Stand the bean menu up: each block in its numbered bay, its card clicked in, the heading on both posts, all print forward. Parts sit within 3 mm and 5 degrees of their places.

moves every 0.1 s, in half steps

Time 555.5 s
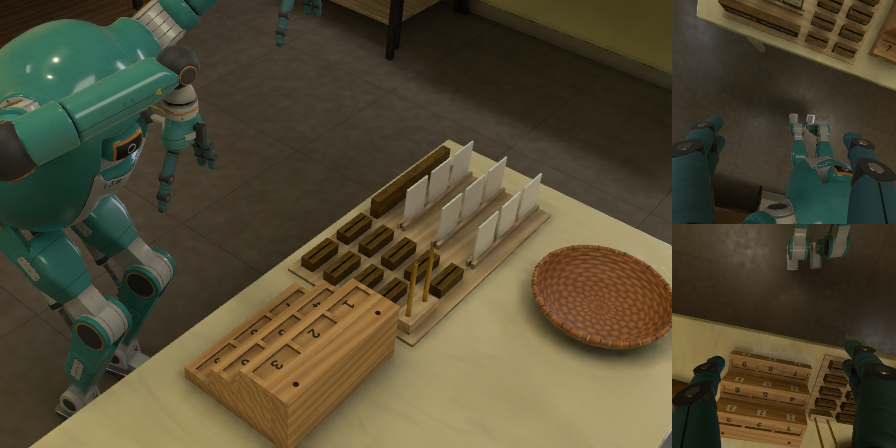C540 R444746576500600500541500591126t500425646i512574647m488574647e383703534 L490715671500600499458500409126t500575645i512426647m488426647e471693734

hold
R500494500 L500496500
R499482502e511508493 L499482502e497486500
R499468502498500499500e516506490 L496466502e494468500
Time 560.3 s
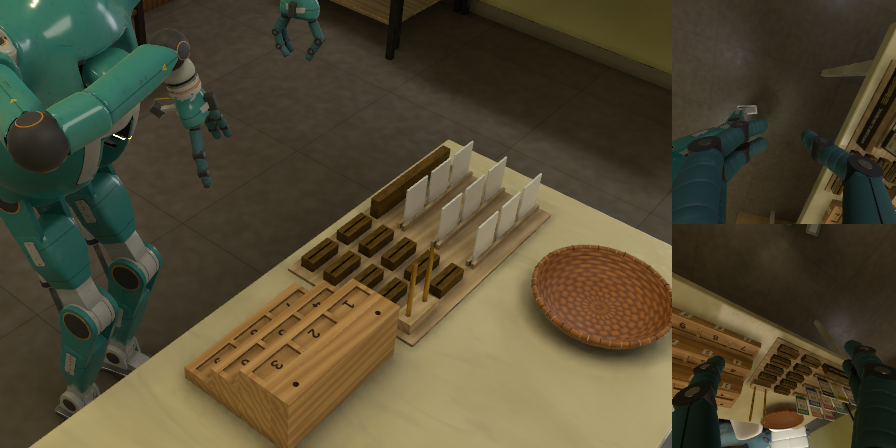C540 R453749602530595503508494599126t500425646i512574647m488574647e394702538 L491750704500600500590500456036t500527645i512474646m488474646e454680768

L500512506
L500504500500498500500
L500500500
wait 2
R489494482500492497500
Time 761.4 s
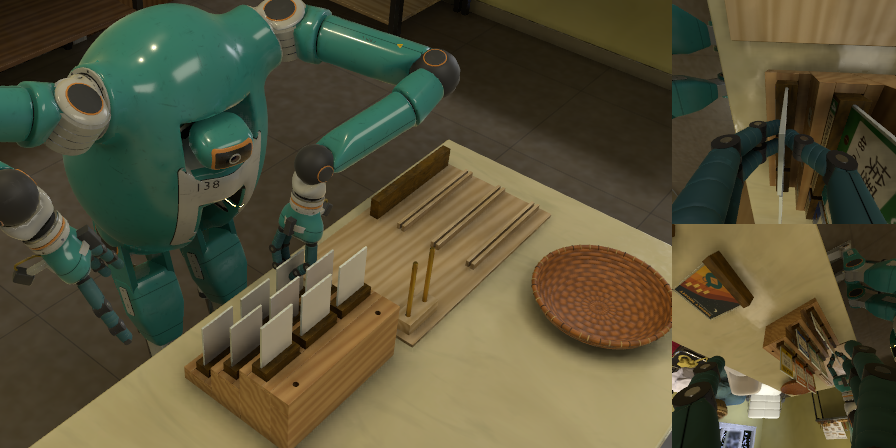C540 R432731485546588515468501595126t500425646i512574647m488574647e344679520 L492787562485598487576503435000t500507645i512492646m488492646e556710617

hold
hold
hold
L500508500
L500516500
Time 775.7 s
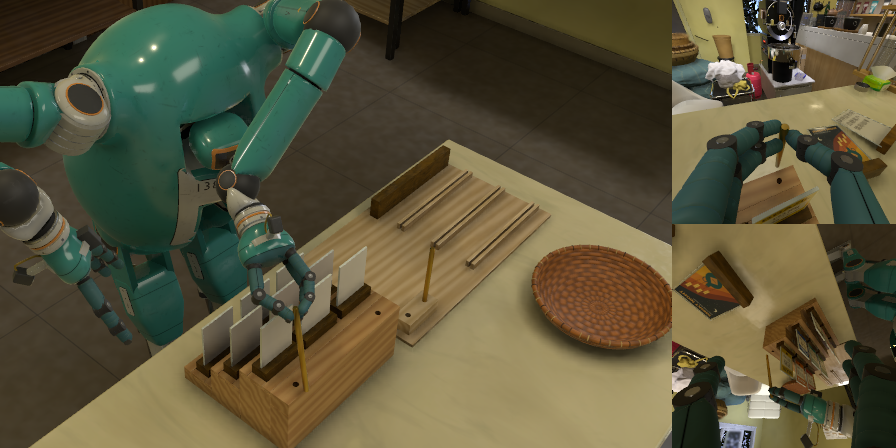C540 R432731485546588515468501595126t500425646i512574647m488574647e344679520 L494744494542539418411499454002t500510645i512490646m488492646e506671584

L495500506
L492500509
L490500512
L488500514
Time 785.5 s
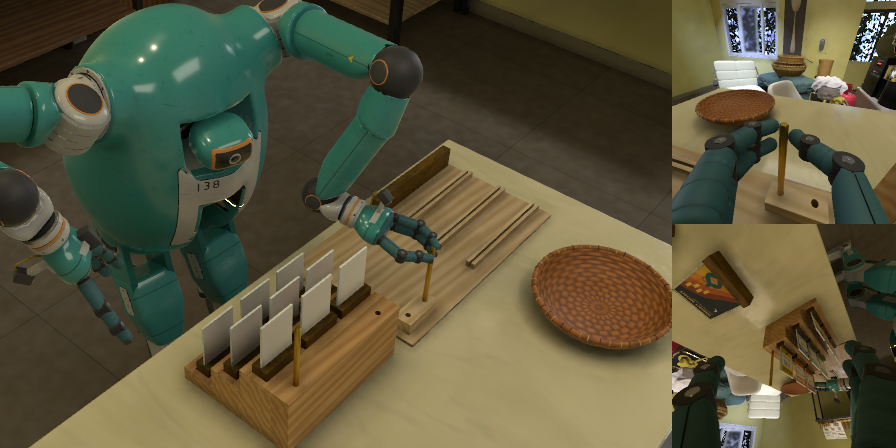C540 R432731485546588515468501595126t500425646i512574647m488574647e344679520 L556777567588522458457500410009t500513646i512487647m488486647e535696592

Lt500494500i500506500m500506500
Lt500499500i500501500
Lt500496498i500504498m500502499
Lt500492496i500507497m500505497
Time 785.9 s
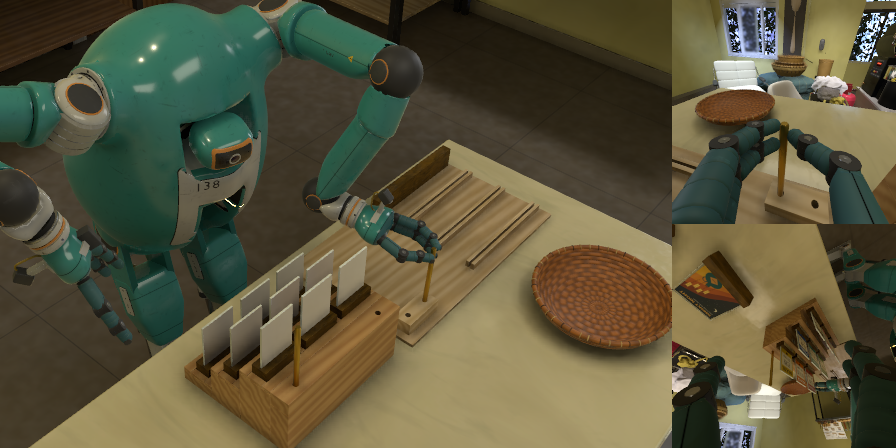C540 R432731485546588515468501595126t500425646i512574647m488574647e344679520 L557777567588522458457500410007t500512647i512488648m488489648e535696592

L500494500t500487494i500510496m500507496
L500482500i500510496m500508496
L500464500
L498448499m500508497
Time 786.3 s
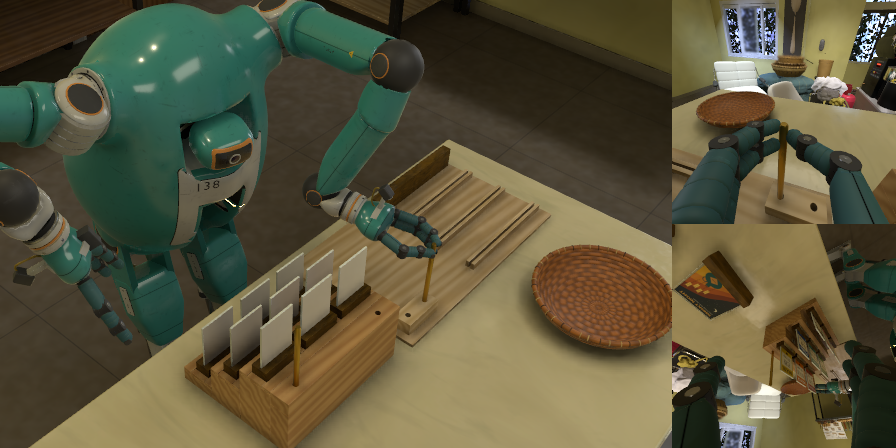C540 R432731485546588515468501595126t500425646i512574647m488574647e344679520 L557773567588522458457500410005t500511646i512489647m488489646e535692593

L490438487500502500500i500510496e487436510
L478436473500506500500
L465432457500510500500
L456430444500514500500
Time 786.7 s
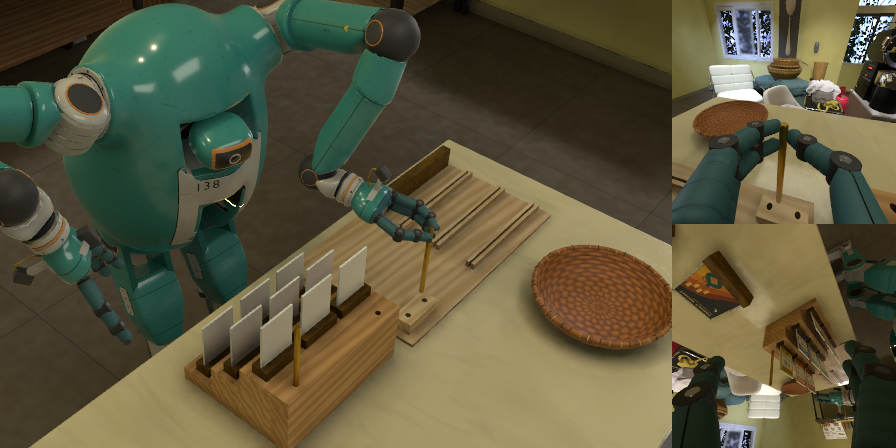C540 R432731485546588515468501595126t500425646i512574647m488574647e344679520 L552759562586522454453500412005t500511646i512489647m488489647e532678595

L453430438500516500500
L451434434500518500500
L446442430500520500500e461446506
L445450429502520501500e461458503
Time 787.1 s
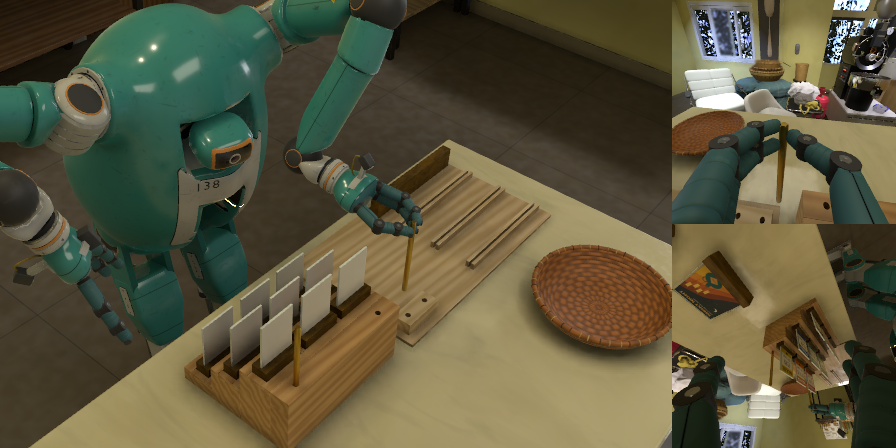C540 R432731485546588515468501595126t500425646i512574647m488574647e344679520 L541745548579522444442500418005t500511646i512489647m488489647e524666597

L446468430502518501500e467476495
L454486440500514500500e472492487
L469506460500508500500
L483518480500504500500
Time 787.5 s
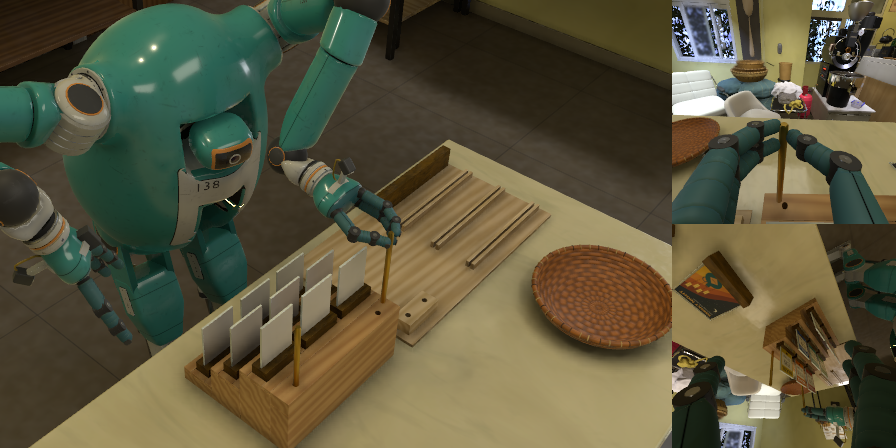C540 R432731485546588515468501595126t500425646i512574647m488574647e344679520 L531742535574523436434500425005t500511646i512489647m488489647e518663595

L495516493
L498508499499502502500
L500502500
hold
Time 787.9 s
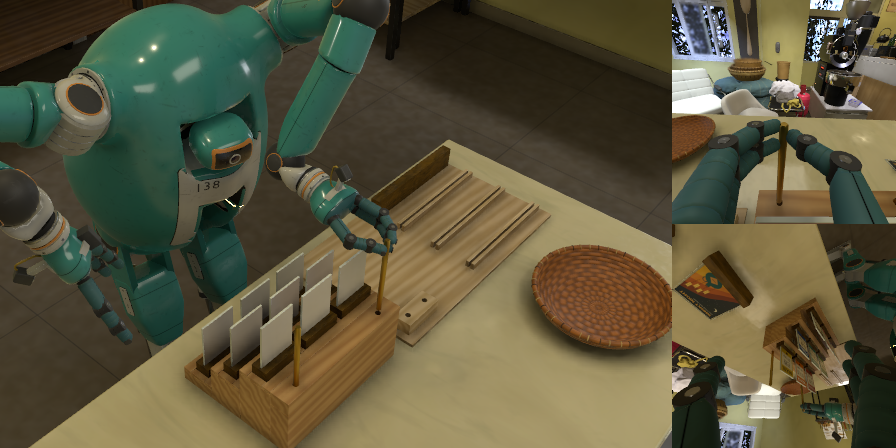C540 R432731485546588515468501595126t500425646i512574647m488574647e344679520 L531744534573523435434499425005t500511646i512489647m488489647e518665593

hold
L499502502498500499500
L496504502
L497506500498502499500
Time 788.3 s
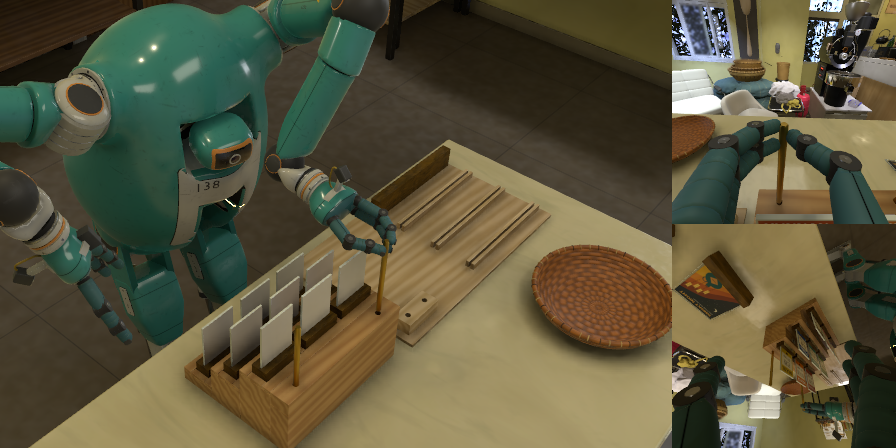C540 R432731485546588515468501595126t500425646i512574647m488574647e344679520 L530744534573522435433499425005t500511646i512489647m488489647e518666593

L498508499
L500510500
L500510500
L500510500
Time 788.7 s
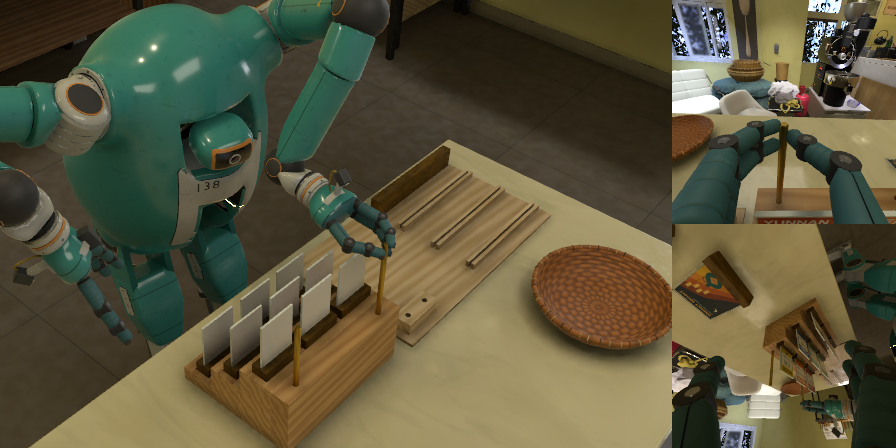C540 R432731485546588515468501595126t500425646i512574647m488574647e344679520 L530746534572522434433499426005t500511646i512489647m488489647e518668592

L500510500
L500506500
hold
hold
L500510500
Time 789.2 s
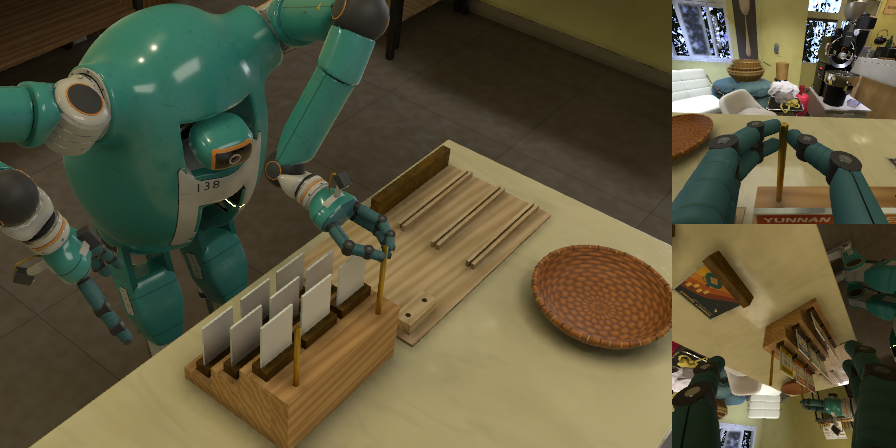C540 R432731485546588515468501595126t500425646i512574647m488574647e344679520 L530747534572522434433499426005t500511646i512489647m488489647e518669591

L500518500
L500522500
L500520500
L499518502
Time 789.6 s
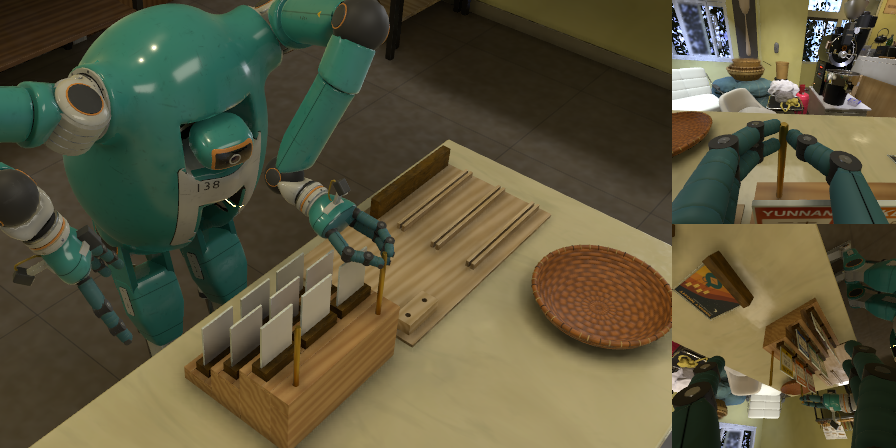C540 R432731485546588515468501595126t500425646i512574647m488574647e344679520 L530752534572522434433499426005t500511646i512489647m488489647e518673589

L500512500t500491497i500508497m500506498
L500506500t500497499i500503499m500502499
L500504500t500501500i500499500m500499500
Lt500502500i500498500m500498500
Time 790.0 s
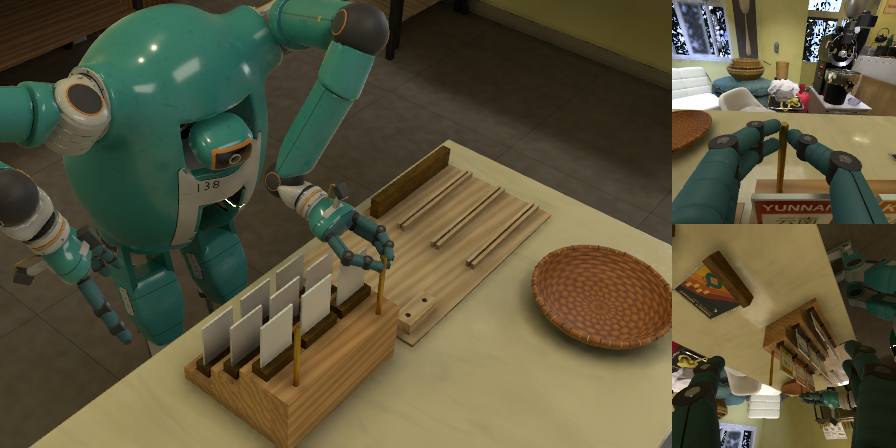C540 R432731485546588515468501595126t500425646i512574647m488574647e344679520 L530753534572522434433499426007t500512646i512488647m488488647e518674588

Lt500503500i500497500m500497500
Lt500504500i500496500m500496500
Lt500506500i500495500m500495500
Lt500505499i500496499m500497500
